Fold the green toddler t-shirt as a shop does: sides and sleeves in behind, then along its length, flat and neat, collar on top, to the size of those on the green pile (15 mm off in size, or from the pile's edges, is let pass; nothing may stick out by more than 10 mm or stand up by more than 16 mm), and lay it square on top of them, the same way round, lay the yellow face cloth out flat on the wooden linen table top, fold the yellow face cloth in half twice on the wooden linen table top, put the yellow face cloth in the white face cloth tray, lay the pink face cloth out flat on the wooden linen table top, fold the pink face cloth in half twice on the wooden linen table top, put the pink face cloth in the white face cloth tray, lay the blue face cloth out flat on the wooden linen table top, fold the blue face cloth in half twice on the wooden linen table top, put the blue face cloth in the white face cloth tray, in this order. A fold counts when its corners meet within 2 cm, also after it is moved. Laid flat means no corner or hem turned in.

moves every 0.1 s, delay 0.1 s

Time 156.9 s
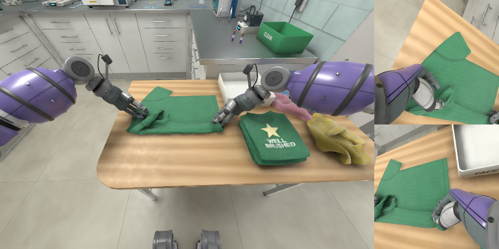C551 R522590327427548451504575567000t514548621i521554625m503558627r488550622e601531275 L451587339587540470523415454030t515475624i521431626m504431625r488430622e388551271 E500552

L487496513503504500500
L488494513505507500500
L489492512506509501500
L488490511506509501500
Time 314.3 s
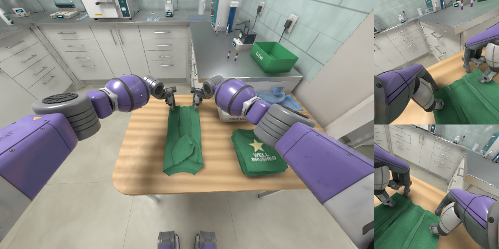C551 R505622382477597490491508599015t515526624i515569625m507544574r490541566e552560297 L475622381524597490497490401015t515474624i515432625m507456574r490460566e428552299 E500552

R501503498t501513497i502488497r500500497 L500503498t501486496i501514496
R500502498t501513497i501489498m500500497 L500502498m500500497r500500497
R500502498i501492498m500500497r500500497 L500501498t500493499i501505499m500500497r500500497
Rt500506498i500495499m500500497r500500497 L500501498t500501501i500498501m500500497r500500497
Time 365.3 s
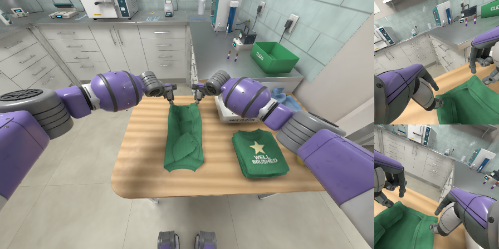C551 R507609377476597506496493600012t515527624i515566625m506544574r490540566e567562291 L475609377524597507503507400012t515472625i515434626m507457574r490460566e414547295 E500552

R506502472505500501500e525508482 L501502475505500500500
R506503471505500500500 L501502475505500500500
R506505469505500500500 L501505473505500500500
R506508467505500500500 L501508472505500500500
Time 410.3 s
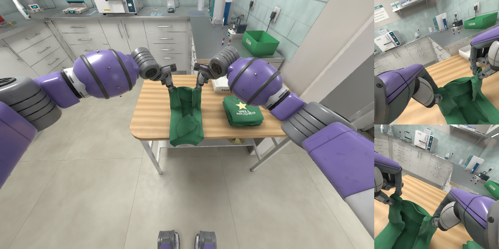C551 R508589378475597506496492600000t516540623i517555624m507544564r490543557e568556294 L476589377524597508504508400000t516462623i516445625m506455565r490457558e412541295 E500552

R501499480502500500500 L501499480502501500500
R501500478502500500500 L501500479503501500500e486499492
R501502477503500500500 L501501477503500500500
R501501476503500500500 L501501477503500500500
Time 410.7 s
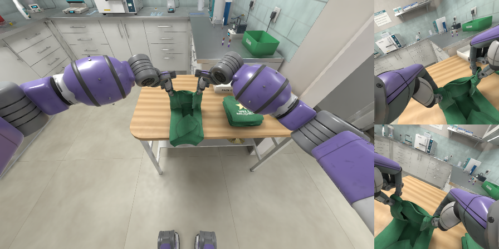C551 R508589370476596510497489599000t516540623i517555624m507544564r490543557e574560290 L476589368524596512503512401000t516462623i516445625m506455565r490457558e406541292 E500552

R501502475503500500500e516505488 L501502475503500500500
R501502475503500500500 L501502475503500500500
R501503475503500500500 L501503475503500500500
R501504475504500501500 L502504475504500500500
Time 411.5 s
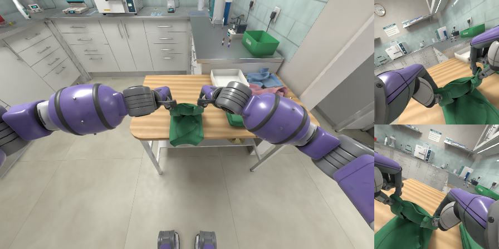C551 R509592350475594524497475597000t516540623i517555624m507544564r490543557e586567278 L478592348523594525503525403000t516462623i516445625m506455565r490457558e397547284 E500552

R501512479508499500500 L501512479508500501500
R500513480509499500500e509510480 L502514481508501500500
R500515482509500500500e507510480 L501515483508500500500
R500516485508500501500 L500516484508500500500
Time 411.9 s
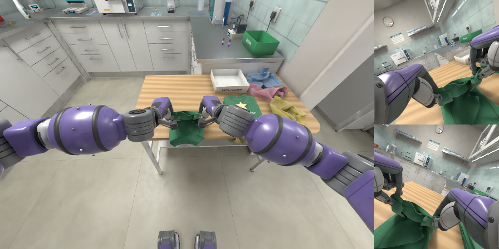C551 R509597341475590536497462593000t516540623i517555624m507544564r490543557e590573268 L478597340523590537503538407000t516462623i516445625m506455565r490457558e395554279 E500552

R501517486508500500500 L500516486508500501500
R501516488508500500500 L500516488508500501500
R500515489508500500500 L501515489508500501500
R500515490508501500500 L501515490508500501500
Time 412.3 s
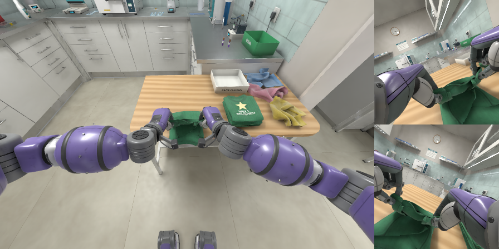C551 R509603336474585546497452588000t516540623i517555624m507544564r490543557e591578260 L478604335522585547503548412000t516462623i516445625m506455565r490457558e395561275 E500552

R500515491507501500500 L500514492507499501500
R500514492507501500500 L500514492507499501500
R500513494507501499500 L501513493507499501500e504511496
R500512494507500499500 L501512494506500501500
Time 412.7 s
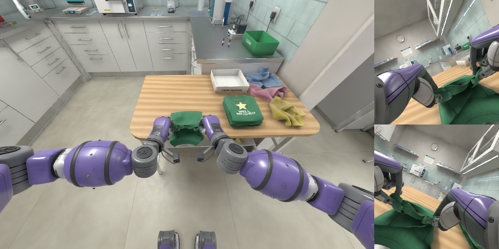C551 R509608333475581553498444583000t516540623i517555624m507544564r490543557e590581255 L478608332521581555503556417000t516462623i516445625m506455565r490457558e396566272 E500552

R500510495506500499500 L500510495506500500500
R500510495505500500500e499505492 L500510495506500500500
R500508496505501500500e498504494 L500509496505499501500
R501508496505501500500 L501508497504499501500
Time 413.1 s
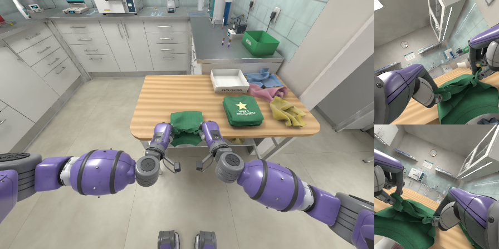C551 R509612331476576561498437578000t516540623i517555624m507544564r490543557e589585250 L478613330520576562503563422000t516462623i516445625m506455565r490457558e398570270 E500552

R500506497504500499500 L501505497504500501500
R499506497503500500500 L500505497504500500500
R499503499502500500500 L500503498
hold
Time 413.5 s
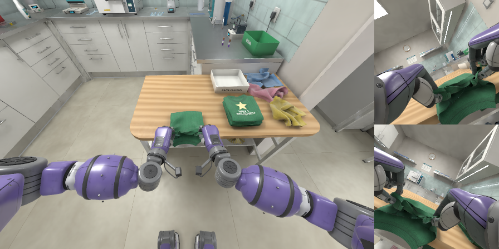C551 R509615330477573564498434575000t516540623i517555624m507544564r490543557e589586248 L478614329519573566503567426000t516462623i516445625m506455565r490457558e399572269 E500552

hold
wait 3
L499500501
hold
hold
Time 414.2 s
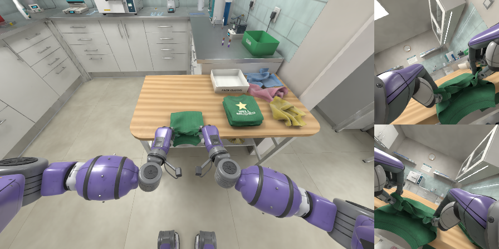C551 R509615330477573564497433575000t516540623i517555624m507544564r490543557e588586247 L478615329519573566503567426000t516462623i516445625m506455565r490457558e399572269 E500552

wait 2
R500503499502500500500 L500503500502500501500
R500505499504500500500 L500506500504500501500
R500507498505500500500 L500507499505500501500
R501507498506501500500 L500506499505500500500
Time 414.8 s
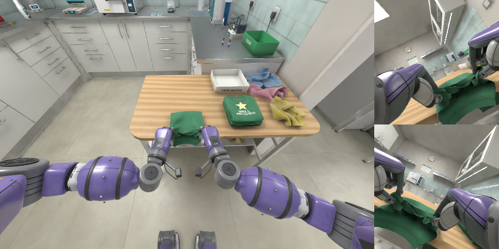C551 R509616330477571566497431573000t516540623i517555624m507544564r490543557e588587246 L478616329518571568502569427000t516462623i516445625m506455565r490457558e399573268 E500552

R500506498506500500500 L501506500505500500500
R500506498505500500500i500497499m499500501 L500506500504500500500
Rr500499501 L500504500503500500500
Rm500500501 Lr500501500
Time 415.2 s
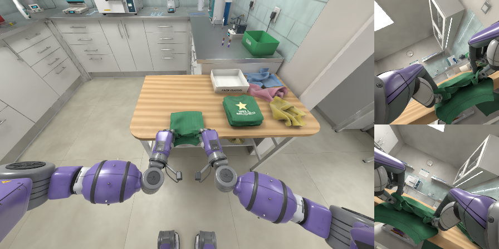C551 R509618330477566572498426567000t516540623i517555624m507544565r490543557e586589244 L478618329518566573502574432000t516462623i516445625m506455565r490457558e401576267 E500552

Rt499500500i500499500m500500502r500499502 Lt499499500i500502499m500500502r500501502
R500500499t499496501i499503501m500499505r500499505 L500500499t499503501i499497500r500501505
Rt499493501i499506501m500500504r500498507 Lt499506501i499494500m500501504r500502507
Rt500493501r500499506 Li499494501m500500503r500501505
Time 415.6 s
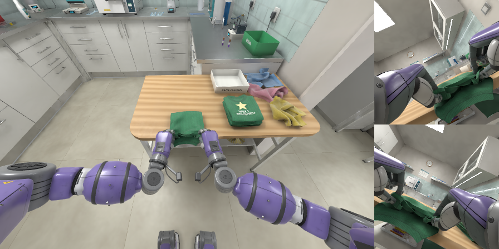C551 R509618330477565572498425567000t515539624i516556625m506544567r490541560e586589244 L478618329518565573502574433000t515462623i516445625m506456567r490458560e401576267 E500552

Rm500500502 Lr500501503
Rm500500502 Lm500500502
Rm500500502 Lm500500502r500500501
Rm500500502 Lm500500502
R500499497m500500502 L500499497m500500502
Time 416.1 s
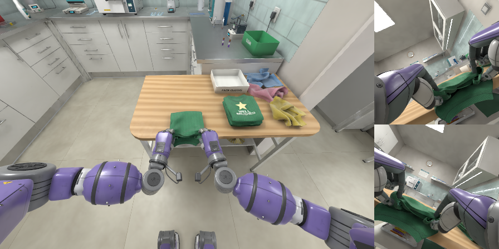C551 R509618329477565572498426567005t515533625i516561625m507544572r490540566e586589244 L478618329518565573502574433005t515467624i515439626m506456571r490460566e401576267 E500552

R500498493i500501500 L500498493t500501500m500500502
R500497491m500500501 L501497491e499499500
R500497491t500499500 L501497491i500499500m500500501
R500497492 L500497492m500501501
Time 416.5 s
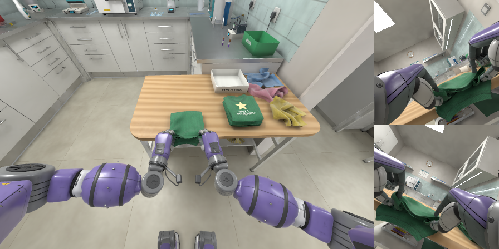C551 R509618327477565572498426567005t515532625i516562625m507544574r490540566e587589242 L478618327518566573502574433006t515468624i515439626m506456573r490460566e401576267 E500552

R500498492 L500498492
R500498492 L500497492
R500498491t500498500i500502500 L500498491t500502500i499498500
R500499489503500500500 L500499489502500500500
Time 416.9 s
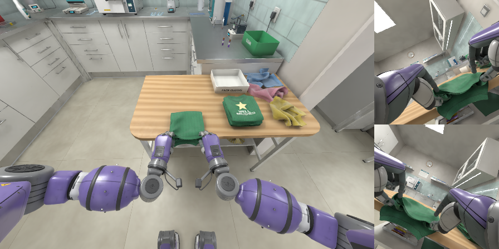C551 R509616323477565572498426567006t515531625i516562625m507544574r490540566e588589240 L478616323518565573502574433006t515468624i515438626m506457574r490460566e400576265 E500552

R500501488505500500500t500498500i499502500 L501501487505500501500t500503500i500497500
R500502487506500500500t500498500i499502500 L501502486507500501500
R500502487507500501500t500498500i499502500 L500502485507500500500t500502500i500497500
R500502487507500501500t500497500i500503500 L500502485507500500500t501502500i500497500e503506496
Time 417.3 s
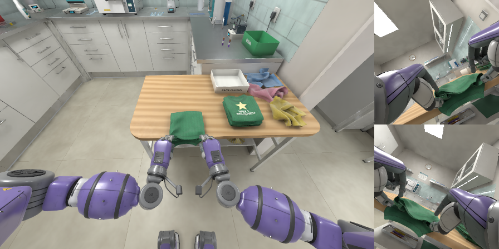C551 R509616319477561576498422562009t515529625i515564625m507544574r490540566e588589237 L478616319518561577501578437010t515471624i515436625m506457574r490460566e400578263 E500552

R499501488506500500500 L500501486506500500500
R499501492504500500500 L500501492504500500500t500502500
L500500497t500501500
hold
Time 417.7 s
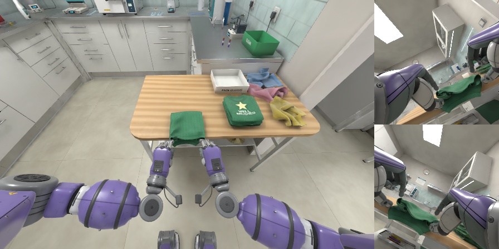C551 R509616314477554581498417556014t515526625i515567625m507544574r490540566e588590234 L478616314518555582501583444014t515473624i515433625m506457574r490460566e401580261 E500552

hold
R501502501502500500500t500497500i500503500 L500503500502500500500t500503500i500497500
R501504500504500500500t500498500i500502500 L501505500504500500500
R501506500506500500500t500495500i500505500 L501506500506500500500t500505500i500495500
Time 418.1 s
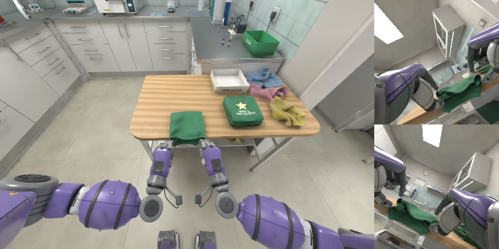C551 R509617315477554581498416555015t515526625i515567625m507544574r490540566e588590234 L478617314518554582501583445015t515474624i515432625m506457574r490460566e401581261 E500552

R501506500506500500500t501498500i500502500 L501506500506500500500t500503500i500497500
R501506501505500500500t501494500i500506500 L500506500506500500500t500505500i500495500
R501506501505500500500t500498500i500502500 L500506500506500500500t500502500i499498500
R501506501506500500500t500494500i500506500 L500506500506500500500t500505500i499495500
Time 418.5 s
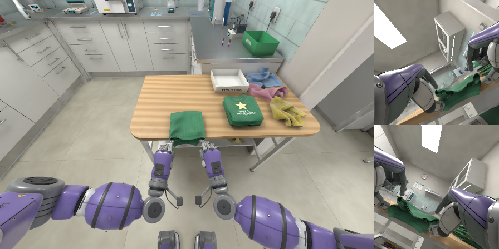C551 R510619315477547585498412548021t515522625i515572625m507544574r490540566e586591234 L479619314518547586501588452022t515479624i516427625m506457574r490460566e404583261 E500552

R501506500506500501500t500498500i500501500 L500506500505500500500t500502500i500498500
R501506500505500501500t500494500i500506500 L501505501505500500500t500506500i500494500
R501506500505500500500t500498500i500501500 L501505501506500500500t500502500i500498500
R501506501505500500500t500494500i500507500 L501506501506500500500t500507500i500494500
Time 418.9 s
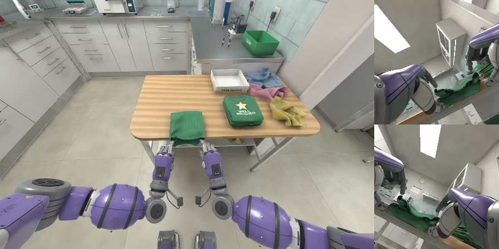C551 R510621315476540589499409541028t515517625i515576626m507544574r490540566e584592235 L479621314518540590501591459029t515483624i515423626m506457574r490460566e407585260 E500552

R501506501506500500500t500499500i500502500 L500506500506500500500t500502500i500498500
R500504503506500500500t500494500i500506500 L500504502505500500500t500506500i500494500
R500502505505500500500t500498500i500502500 L500503504505500501500t500502500i500498500
R500502506504500500500t500493500i500506500 L500502506505500500500t500506500i500494500
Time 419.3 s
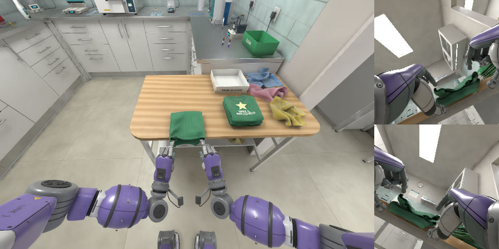C551 R510623316476532592499405532037t515512625i515583626m507544574r490540566e581594237 L479623315518532593501595468038t515489624i515417626m506457574r490460566e410588260 E500552

R500503506504500500500t500498500i500502500 L500502506504500500500t500502500i500498500
R500502505505500500500t500494500i500506500 L499502506504500500500t500506500i500495500
R500502506505500500500t500497500i500503500 L499502506505500500500t500503500i500498500
R500502506505500500500t500494500i500506500 L500502506505500500500t500506500i500495500
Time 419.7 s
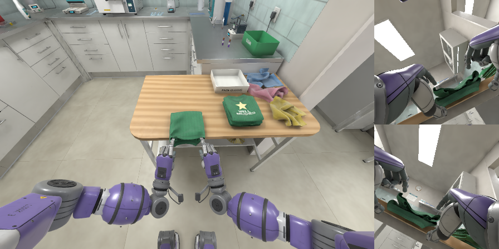C551 R510623318476527593499404527042t515507625i515587626m507544574r490540566e579595238 L479623317518526595501596473043t515493624i515413626m506457574r490460566e412588260 E500552

R499502507504500500500 L500502507504500500500
R500501509503500500500 L500501509503499501500
R500499512 L499499512e504498508
R500498513 L499498513500500500500
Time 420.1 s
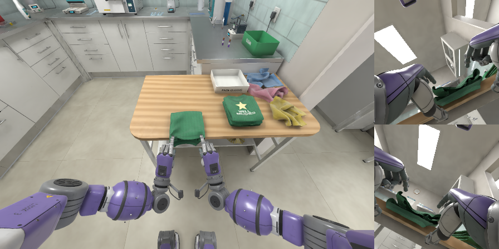C551 R510624321476521595499402521051t515502625i515592626m507544574r490540566e576596241 L479624320518520596501598479051t515498624i515408626m506457574r490460566e415589261 E500552

R499499513 L499498514
R500498513 L500499513
R500498513t500501500i500498500 L500499513t500497500i500501500
R500498509 L500498509t500496500i500502500
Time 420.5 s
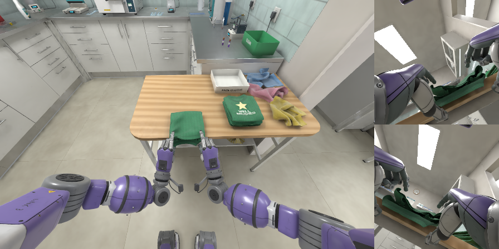C551 R510623327476520595499402521051t515502625i515592626m507544574r490540566e574596244 L478623325518520596501598479051t515499624i515408626m506457574r490460566e416588264 E500552

R500497505t500506500i500493500m500500498r500500498 L500497505t501491501i501507501m500500498r500500498
R500496502t500503500i500497500m500500501r500500501 L500496502t500497500i500503500m500499500r500500501
R500496502t500503500i500496500m500500501r500500501 L499496502t500498500r500500501
R500497502t500503500i500497500r500500501 L499496502t500494500i500504500m500500499r500500499
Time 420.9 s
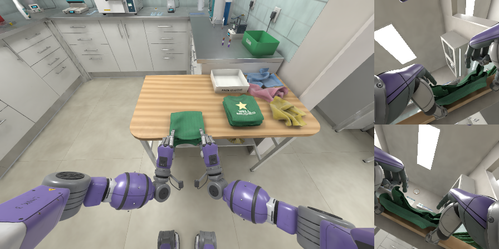C551 R510622329476521595499402521044t515506625i515587626m507544574r490540566e574595245 L478622328518520596501598479043t515492625i515413626m506456573r490460566e415587265 E500552

R500497502i500496500 L500497502t500497500i500502500m500500501r500500499
R500497502i500496500 L501497502t500497500i500503500r500500501
R500496502t500503500i500496500 L500497502t500497500i500502500r500500501
R500496501i500496500 L500497501i500503500
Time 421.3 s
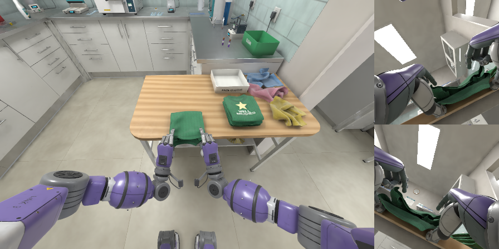C551 R510621330476521595499402521040t515508625i515583626m507544574r490540566e575595246 L478621329518520596501598479038t515489625i515416626m506456574r490460565e415587266 E500552

R500497500t500505500i500496500 L500497500t500497500i500503500
R500498500t500503500i500496500 L500497499t500497500i500503500
R500498500t500505500i500495500 L500497500t500497500i500504500
R500497500 L500497500t500497500i500505500
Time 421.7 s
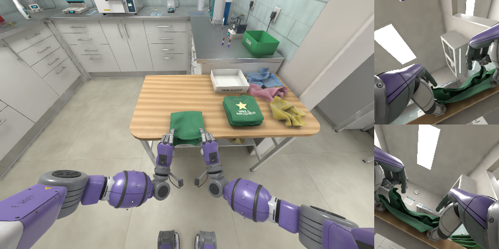C551 R510619330476521595499402521033t515513625i515578626m507544574r490540566e575595246 L478619329518520596501598479033t515485625i515419626m506456575r490460566e414586266 E500552

R500497499t500504500i500496500 L500497500t500496500i500506500
R500497500t500504500i500497500 L500497500t500496500i500506500
R500497500t500504500 L500497500t500496500
R500498501t500505500 L500498501t500496499i500506499m500500499
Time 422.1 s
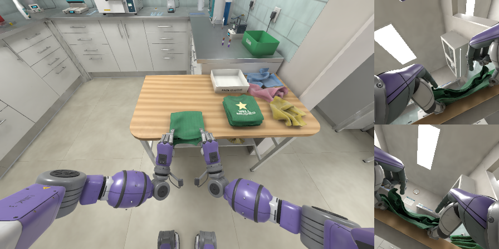C551 R510618330476521595499402521027t515516625i515573626m507544574r490540566e576594245 L478618329518520596501598479025t515481625i515426626m506456575r490460566e413586266 E500552

R500499503i500499500 L499499502t500499500i500502500
R500499504t500504499i500496499 L499499504t500499500
R499499506t500509498i500491498m500500498r500500498 L500500504i500499500m500500501
Rt501515497i501487497m500500497r500500497 L500500503m500500501
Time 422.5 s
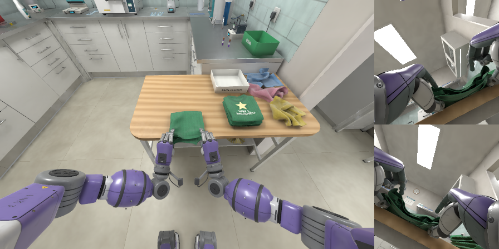C551 R510618330476521595499402522025t515517625i515571626m507544574r490540566e576594246 L478617330518520596501598479021t515479624i515429626m507456574r490460566e413585266 E500552

R500499505t501517497i501488497m500500497r500500497
Rm500500497r500500497
Rt500499501i499512503m500500502r500500503
hold
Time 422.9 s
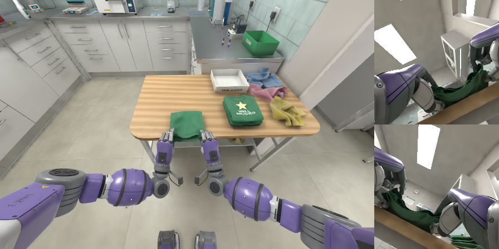C551 R510617332476521595499402521004t516531622i516558622m507544571r490540563e576594246 L478617331518520596501598479021t515478624i515429626m507456574r490460566e413585267 E500552

Ri499511502r500500503
R500500499m499500502 L501500499
R500500499
hold
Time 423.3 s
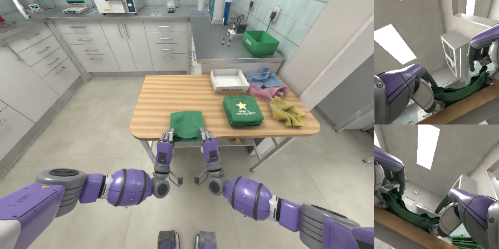C551 R510617332476521595499402521019t515523624i515571625m506544574r490540566e576594246 L478617330518520596501598479021t515478624i515429626m507456574r490460566e413585266 E500552

hold
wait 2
Rt500503500i500499500 L500501499t500497500i500502500
R500501500t500508499i500495499m500500498r500500499 Lt500493499i500507499m500500498r500500499
Rt500504500i500496500m501500500r500501500 L500502499t500496500i500504500m499500500r500501500
